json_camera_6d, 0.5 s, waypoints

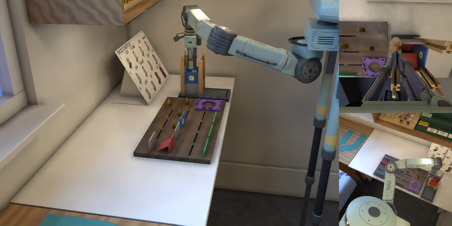R 106 -232 1865, 3 91 42, 22 -42 88, 14. Base. Camera 770, -3 -90 -43
{"arm": {"position": [0.106, -0.232, 1.865], "rotation": [-0.975, -0.068, 0.212, 0.220, -0.417, 0.882], "gripper": 0.014}, "base": [0.000, 0.000, 0.000]}

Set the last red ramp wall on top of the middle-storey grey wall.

{"arm": {"position": [0.097, -0.280, 1.803], "rotation": [-0.993, -0.025, 0.118, 0.117, -0.424, 0.898], "gripper": 0.014}, "base": [0.000, 0.000, 0.000]}
